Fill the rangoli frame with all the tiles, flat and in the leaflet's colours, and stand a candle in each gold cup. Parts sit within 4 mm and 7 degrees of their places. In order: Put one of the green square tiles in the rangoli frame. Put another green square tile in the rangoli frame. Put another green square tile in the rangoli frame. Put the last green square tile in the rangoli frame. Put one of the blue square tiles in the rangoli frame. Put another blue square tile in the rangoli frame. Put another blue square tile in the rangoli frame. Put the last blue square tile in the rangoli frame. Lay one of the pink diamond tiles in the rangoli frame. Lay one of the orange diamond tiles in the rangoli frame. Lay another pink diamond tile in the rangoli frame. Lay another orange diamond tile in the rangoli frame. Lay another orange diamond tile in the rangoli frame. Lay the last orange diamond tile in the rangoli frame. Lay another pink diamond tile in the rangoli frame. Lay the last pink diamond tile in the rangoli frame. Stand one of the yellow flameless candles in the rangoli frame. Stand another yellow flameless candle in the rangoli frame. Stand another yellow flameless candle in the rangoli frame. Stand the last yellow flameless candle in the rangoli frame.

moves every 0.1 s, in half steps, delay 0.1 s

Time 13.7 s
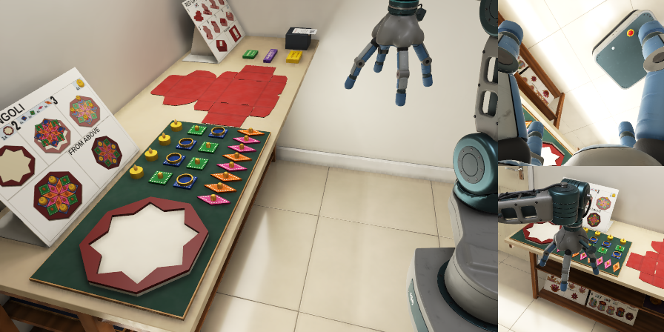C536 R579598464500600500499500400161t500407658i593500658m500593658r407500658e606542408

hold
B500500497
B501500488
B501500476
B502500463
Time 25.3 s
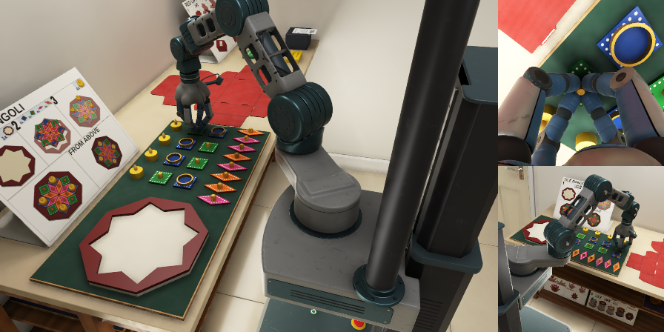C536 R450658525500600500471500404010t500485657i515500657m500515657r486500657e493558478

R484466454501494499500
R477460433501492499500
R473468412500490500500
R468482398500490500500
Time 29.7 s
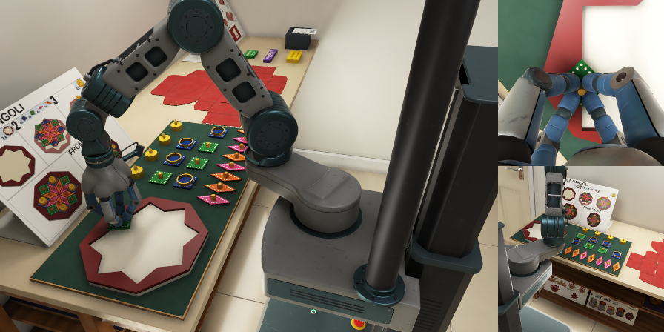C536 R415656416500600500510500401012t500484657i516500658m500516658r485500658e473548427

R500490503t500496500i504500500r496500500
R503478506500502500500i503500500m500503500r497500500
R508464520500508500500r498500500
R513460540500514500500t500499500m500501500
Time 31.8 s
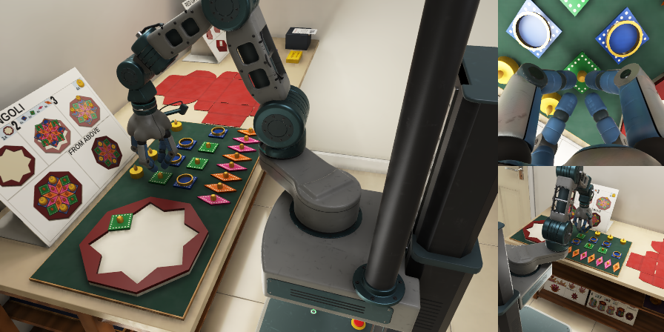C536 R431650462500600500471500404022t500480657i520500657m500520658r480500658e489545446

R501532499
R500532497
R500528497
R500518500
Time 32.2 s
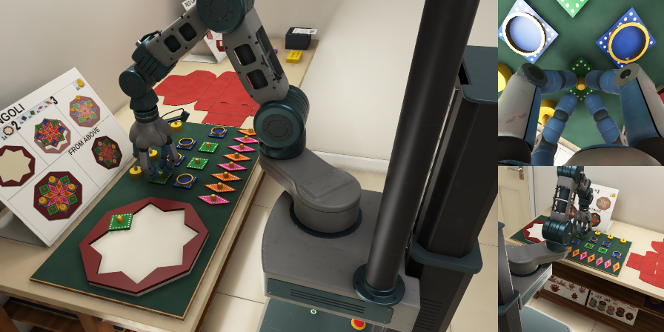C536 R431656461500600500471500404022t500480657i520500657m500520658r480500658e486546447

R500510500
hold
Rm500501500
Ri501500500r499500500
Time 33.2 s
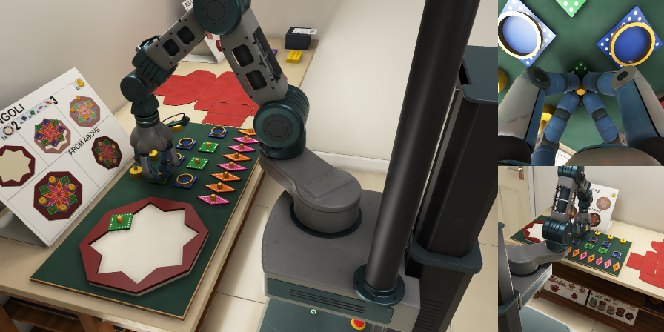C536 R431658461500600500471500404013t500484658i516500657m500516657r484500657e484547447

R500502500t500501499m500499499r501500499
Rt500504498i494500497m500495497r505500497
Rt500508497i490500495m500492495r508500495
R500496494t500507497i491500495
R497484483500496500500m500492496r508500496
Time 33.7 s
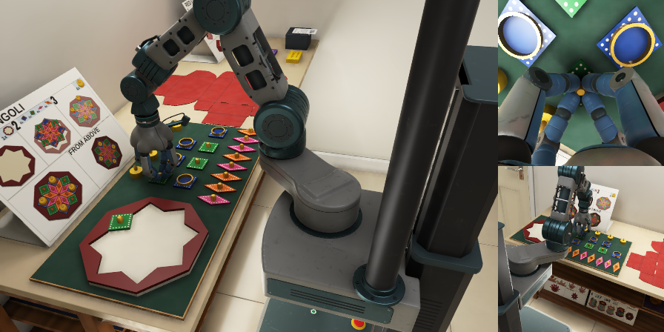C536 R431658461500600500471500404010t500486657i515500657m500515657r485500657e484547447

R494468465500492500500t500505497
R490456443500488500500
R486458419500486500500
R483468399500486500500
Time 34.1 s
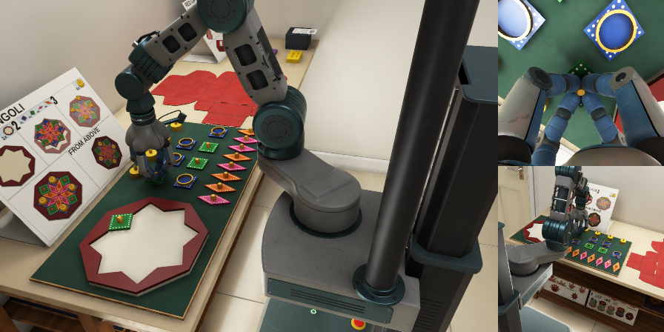C536 R430653454500600500476500403010t500486657i514500657m500515657r485500657e487545443

R482482389500486500500
R482492387499486499500
R481498385499484499500
R479500384500484500500
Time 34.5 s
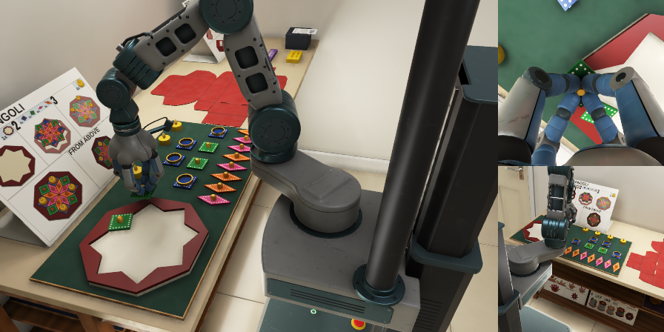C536 R427648432500600500486501401010t500486657i514500657m500515657r485500657e486543434

R481500385500486500500
R481500385499486501500
R482500389499486501500
R482500392500484500500e470512454
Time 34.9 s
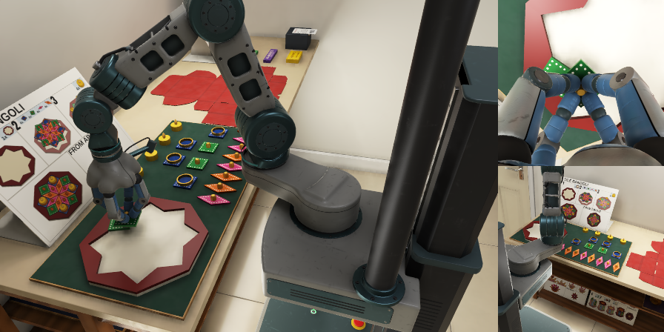C536 R422648405500600500498500400010t500486657i514500657m500515657r485500657e479544421

R485508409499486499500e470514460
R488518430497488500500
R492524455499490501500
R495524477
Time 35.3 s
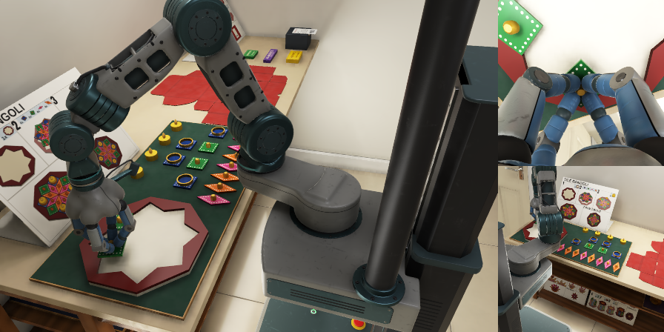C536 R419650388500600500507500400010t500486657i514500657m500515657r485500657e474546414

R499518493500498500500
hold
hold
hold
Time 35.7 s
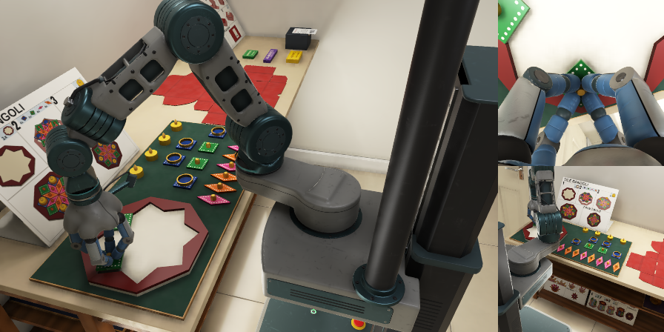C536 R419653385500600500510500400010t500486657i514500657m500515657r485500657e472547412

hold
R501506501
R501512501
R500512500
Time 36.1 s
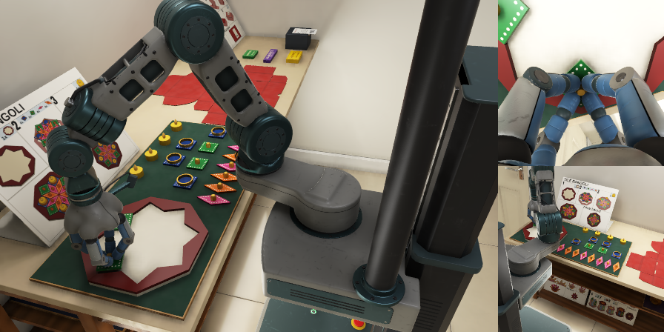C536 R419654385500600500510500400010t500486657i514500657m500515657r485500657e472547412

R497510497
hold
hold
hold
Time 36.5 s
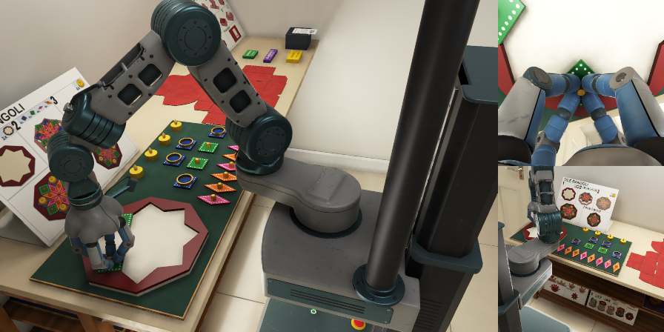C536 R419656385500600500510500400010t500486657i515500657m500515657r485500657e471548411

R500500500t500504498i494500497m500494497r506500497
R500502500t500501499i498500499m500498499r502500499
Rt500499500i501500500m500501500r499500500
R500498500t500497500i503500500m500503500r497500500
R500488503t500497500i503500500m500504500r496500500
R503476509500502500500
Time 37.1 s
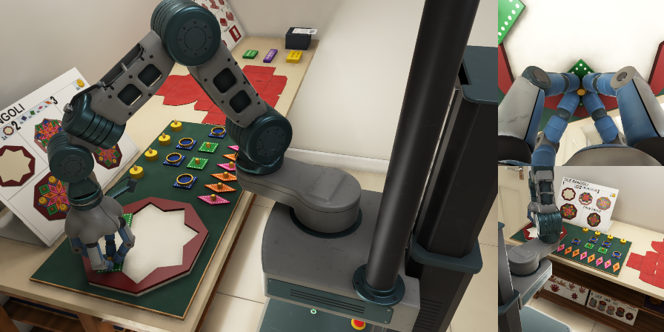C536 R419656385500600500510500400014t500484657i516500657m500517657r484500657e470548411

R509466524500504500500t500498500i503500500
R518460541500508500500t500498500
R526468564500510500500r499500500
R534480584500512500500
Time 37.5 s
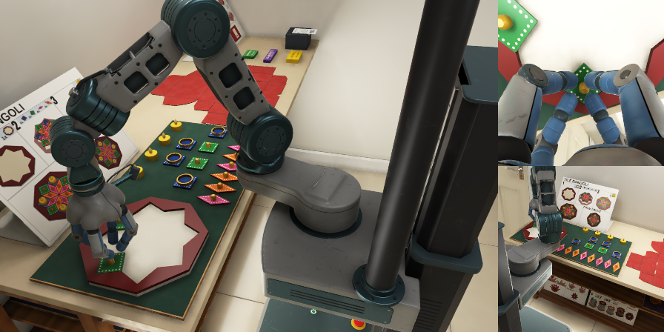C536 R421649391500600500506500400020t500481657i520500657m500520657r480500657e478544418

R539492598500512500500m500501500
R542496604499510499500
R543500605499510499500
R542500607501512499500
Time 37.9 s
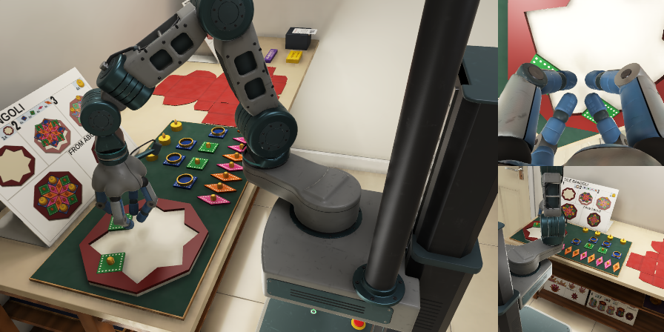C536 R429647412500600499498499400021t500480657i520500657m500520657r480500657e489542429

R543500605501512499500
R543500605501512499500
R543500605500512500500
R542500604500512500500
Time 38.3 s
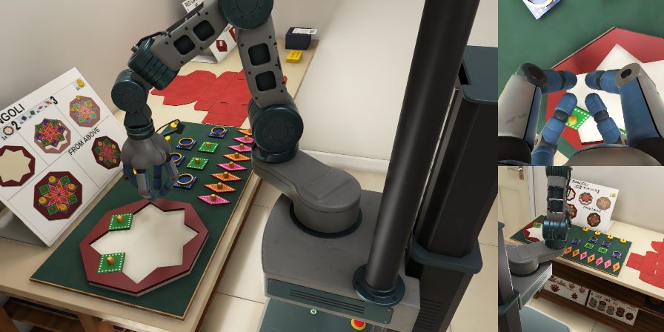C536 R438647434500600500489500401022t500480657i520500657m500521657r480500657e499541438

R542500604501512499500
R543500605501512499500
R543500605501512499500
R541500603500512500500
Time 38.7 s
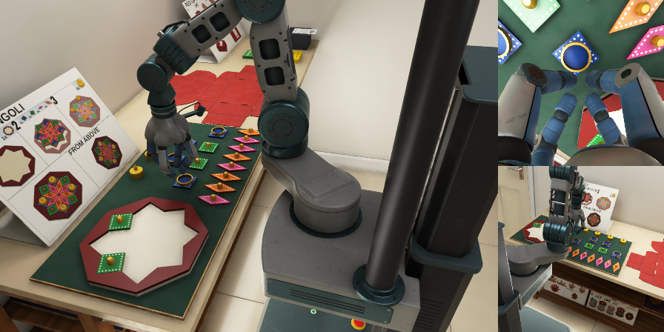C536 R447647456500600500480500402022t500480657i520500657m500521657r480500657e506541445

R537506590500512500500
R530510574503510500500
R522514551503508500500
R511512531
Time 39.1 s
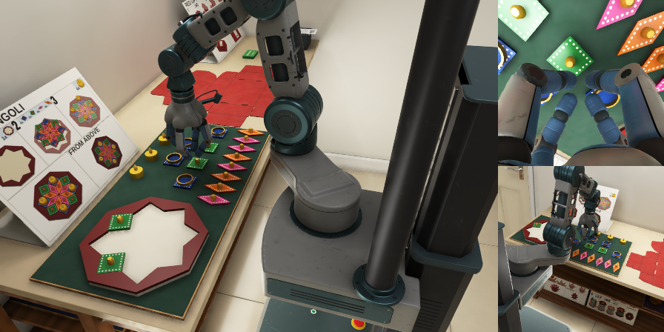C536 R454648473500600499474500404022t500480657i520500657m500521657r480500657e507541449

R505508514500504500500
hold
R500500500
hold
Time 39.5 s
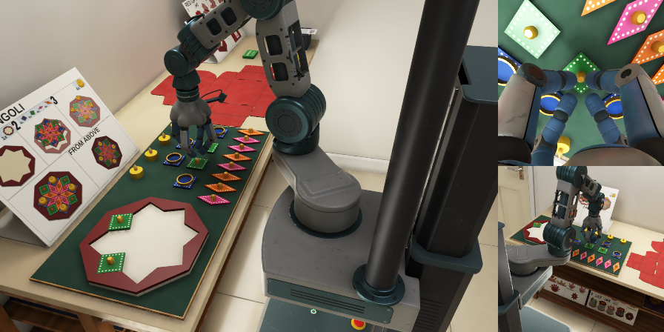C536 R455650477500600500471500404022t500480657i520500657m500521657r480500657e507542451

hold
R499512499
R499524499
R500532500
R500532500500498500500
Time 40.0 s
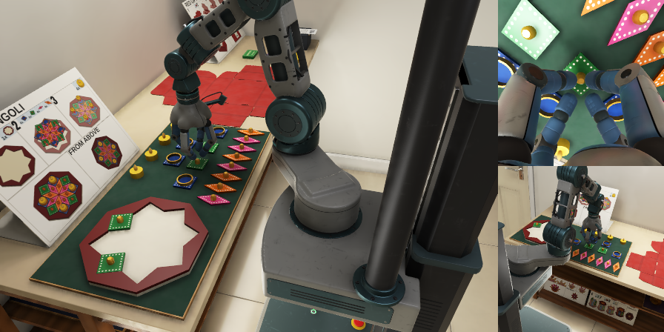C536 R455653477500600500471500404022t500480657i520500657m500521657r480500657e504542452

R500526500
R500520500
hold
hold
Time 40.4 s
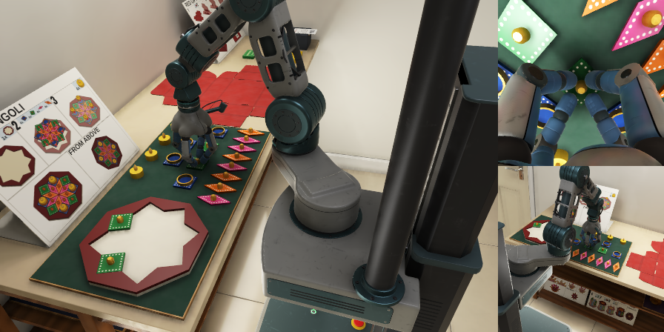C536 R455658477500600500472500404022t500480657i520500657m500521657r480500657e502543454

Rt500499501
Rr499500501
Ri501500501
Rt500504500i496500500m500496500r504500500
Rt500505500r505500500
Rt500505500i495500500r505500500
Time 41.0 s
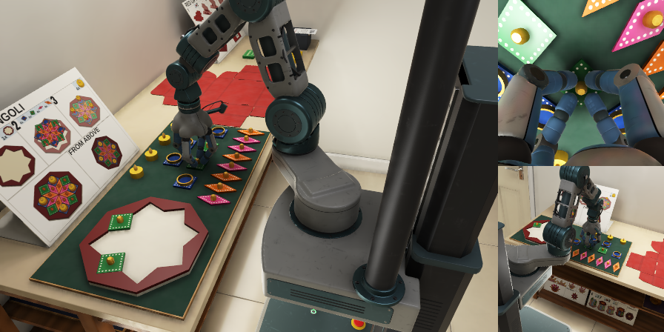C536 R455658477500600500472500404016t500483657i518500657m500518657r482500657e502543453

Rt500505500i495500500m500496500r505500500
R499502499t500503500i495500500m500496500r505500500
Rt500501499i499500499m500501500r501500499
Rt500504498i494500497m500496498r505500497
R499504499500500500500t500507496i490500494m500491495r510500494
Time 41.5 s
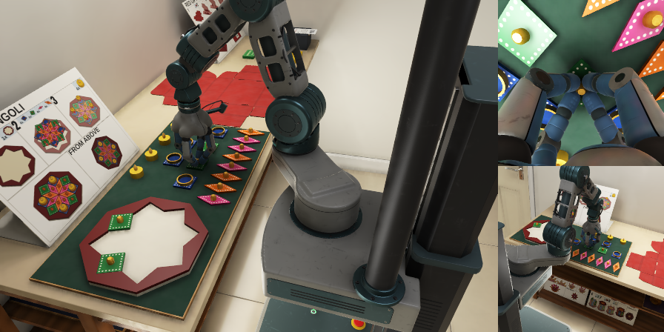C536 R455658477500600500471500404013t500485658i516500658m500517658r485500658e502543453

R499496493i490500495
R497484483500496500500m500492496r509500496
R498472466500494500500
R497462442500490500500
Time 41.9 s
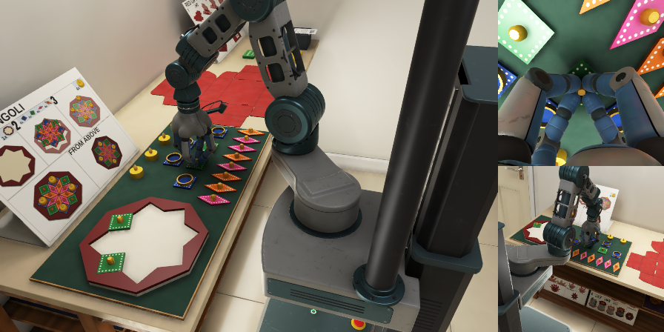C536 R455656475500600500473500404010t500486657i515500657m500515657r486500657e504542451

R496464418500488500500
R492476399500486500500
R492490391500488500500
R491496387499488499500e506498477
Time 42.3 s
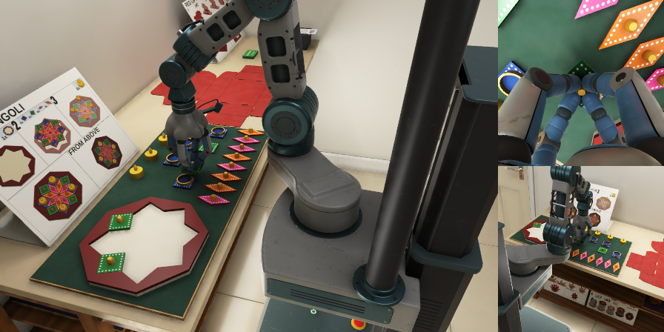C536 R454650457499600501482501402010t500486657i515500657m500515657r486500657e509540442

R491498384499486499500e499500487
R492500385499486499500e492502489
R493500384497486500500e483500483
R492500382497488500500e476500476
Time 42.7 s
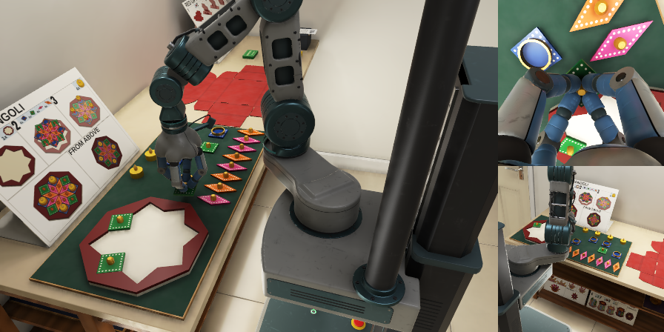C536 R452650432500600501491501400010t500486657i515500657m500515657r486500657e508540439

R492500382499488499500
R491502384500486500500
R492500388499486501500
R492500394497486500500
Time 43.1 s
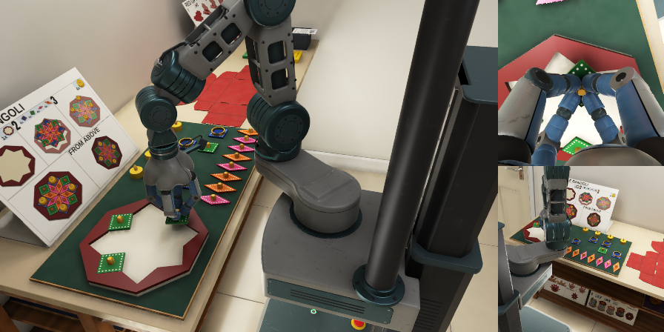C536 R451650411500600501499501400010t500486657i515500657m500515657r486500657e503540434

R494504408499488499500
R496510429500488500500
R498514455499492501500
R499516479499496501500
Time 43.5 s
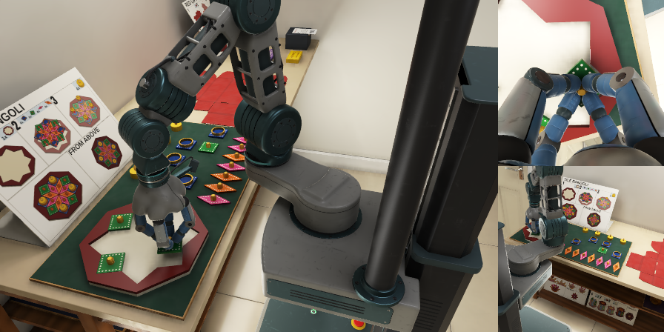C536 R450651390500600501509501400010t500486657i515500657m500515657r486500657e494541424

R499512493
R499506499
hold
R500500500
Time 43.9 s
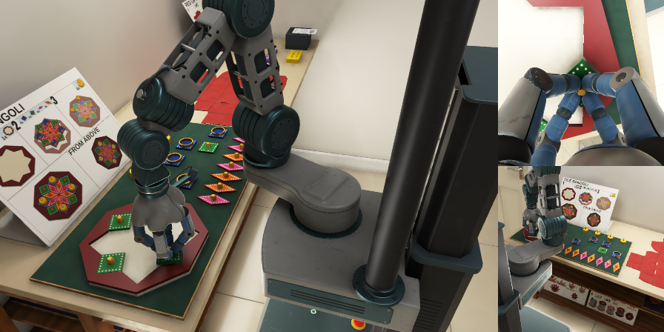C536 R450654388500600500510500401010t500486657i515500657m500515657r486500657e493541422

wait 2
R500506500
R500510500
R501512499
R504510499
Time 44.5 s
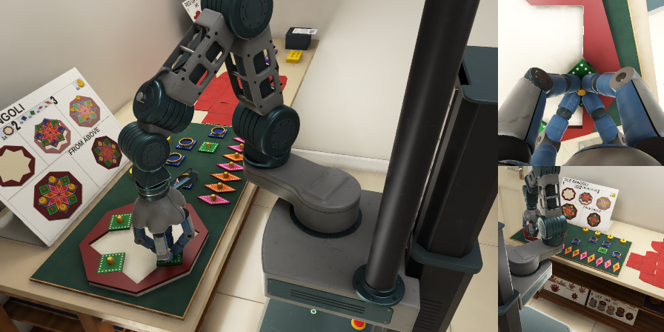C536 R450655388500600500510500401010t500486657i515500657m500515657r486500657e492542421

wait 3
R500500500t500502499i495500498m500496498r505500498
R500502500t500501500i499500500m500501500r499500500
Rt500498500i502500500m500502500r498500500
R500498500t500496500i504500500m500504500r496500500
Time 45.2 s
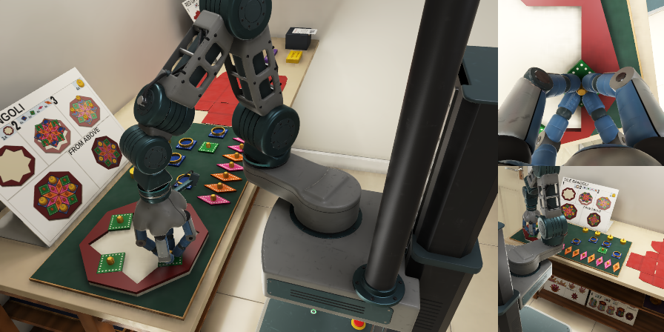C536 R450656388500600500510500401012t500486657i515500658m500516657r485500658e491542421

R500488503i504500500m500504500r496500500
R501478507t500496500m500502500
R504466524499504499500r498500500
R506460544499508499500i501500500
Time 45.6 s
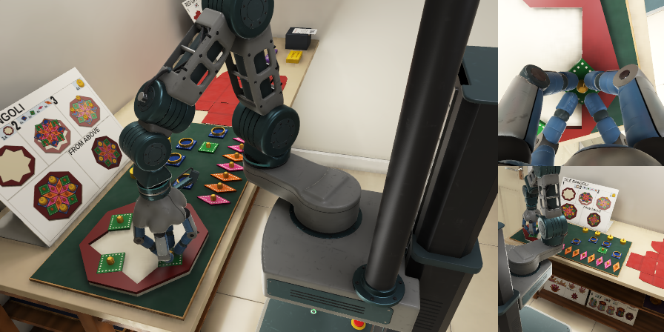C536 R450653389500600500510500400020t500481657i519500658m500520657r481500658e495541424

R507468571500510500500t500499500r499500500
R510482591501510499500
R511492603501510499500
R512498611500510500500m500501500
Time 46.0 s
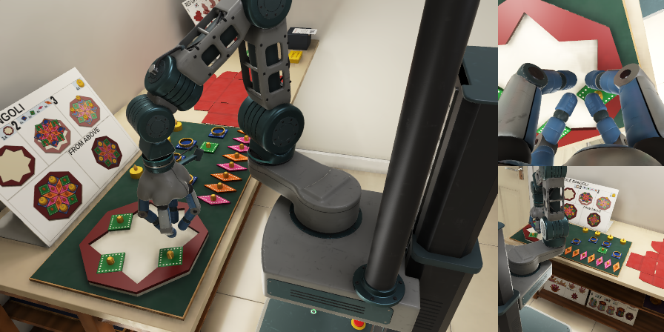C536 R452647402500600500504500400021t500480657i520500658m500520657r480500658e502540432

R514500612500510500500
R514500612501510499500
R512500611503510500500
R511500612501512501500
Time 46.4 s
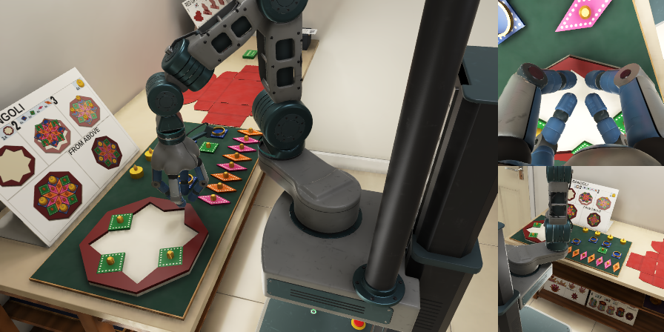C536 R454647426500600499496499400022t500480657i520500658m500521657r480500658e511540439

R512500613500512500500
R512500613500510500500
R512500611503510500500
R512500611503510500500
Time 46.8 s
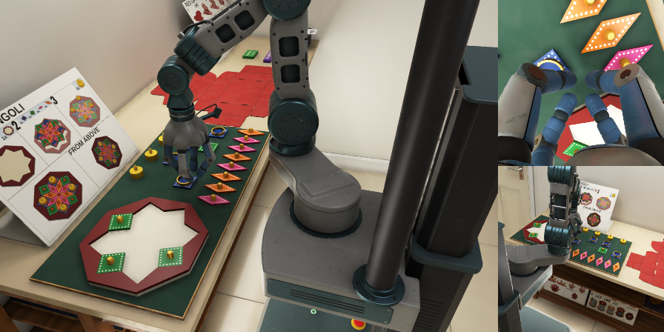C536 R457647452500600499488499401022t500480657i520500658m500521657r480500658e515540445

R511500612501512501500
R512500613501512501500
R514498612501510499500
R512500608501510499500
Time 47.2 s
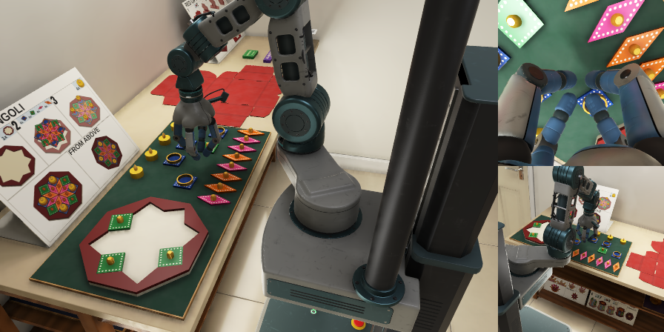C536 R459647473500600499481499402022t500480657i520500658m500521657r480500658e514541450

R510506596501510501500e491514545
R510510579501510501500e492516541
R506512555503508500500
R501514533503506500500
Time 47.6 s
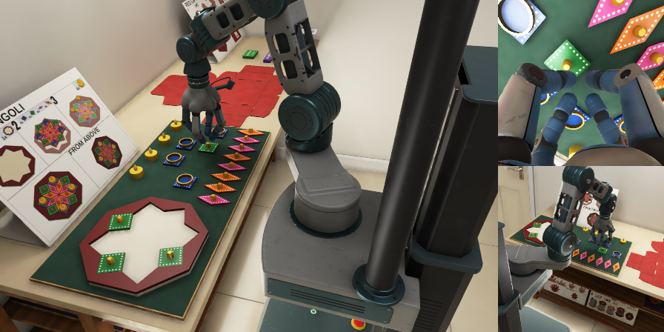C536 R461648494500600499474499403022t500480657i520500658m500521657r480500658e511544459

R500510514
hold
hold
hold
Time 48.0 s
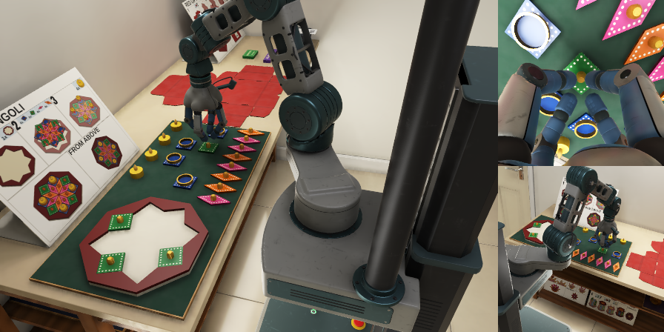C536 R462650498500600500471500404022t500480657i520500658m500521657r480500658e509545462

hold
R499510499
R499522499
R500532500
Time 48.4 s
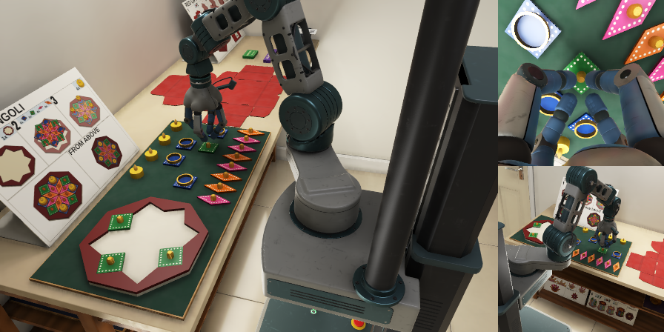C536 R462652498500600500471500404022t500480657i520500658m500521657r480500658e508546462

R501534499
R501526499
R500518500
R500510500
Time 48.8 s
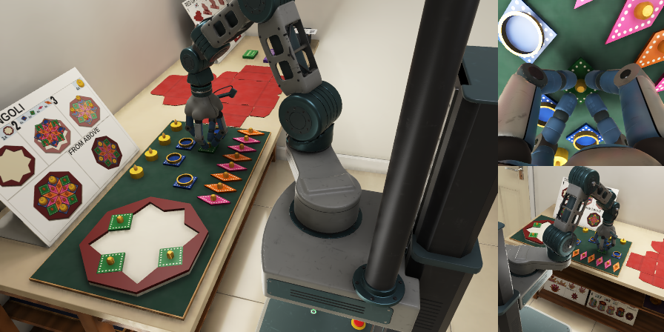C536 R462658498500600500471500404022t500480657i520500658m500521657r480500658e506547464

hold
hold
Rt500505500i495500500m500496500r505500500
hold
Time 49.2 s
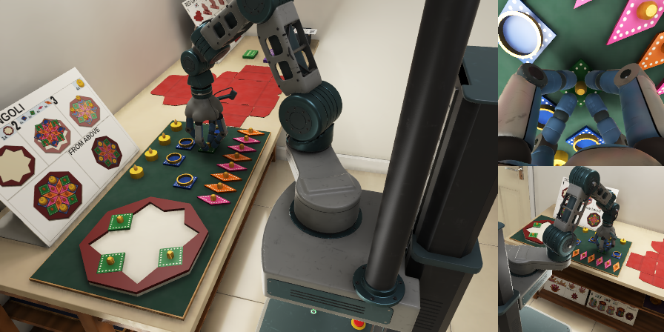C536 R462658498500600500471500404022t500480657i520500657m500521657r480500657e506547464

Rt500505500i495500500m500496500r505500500
Rt500505500i495500500m500496500r505500500
Rt500499500i500500499m500496500r501500500
Rt500499500m500496501
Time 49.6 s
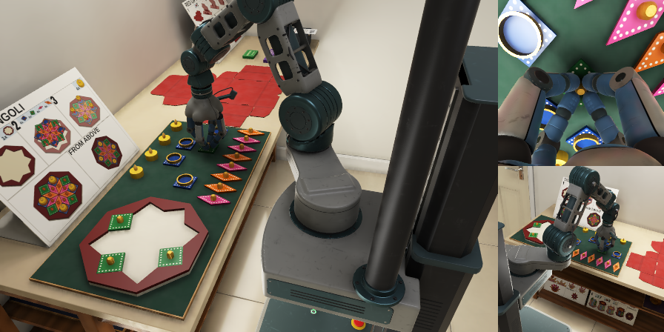C536 R462658498500600500471500404012t500485658i516500658m500516657r485500658e506547464

Rt500504498i496500498m500498499r504500498
Rt500508497i490500496m500495496r508500496
Rt500509496i489500496m500493495r511500495
Rm500492496
R499496493t500507497
R496484484500498500500
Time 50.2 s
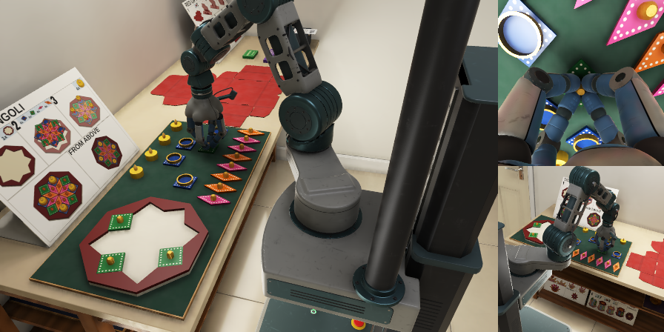C536 R462658498500600500471500404010t500486657i515500657m500515657r486500657e506547464

R493470467500494500500
R490462446500490500500
R484464423500486500500
R482476404499486499500
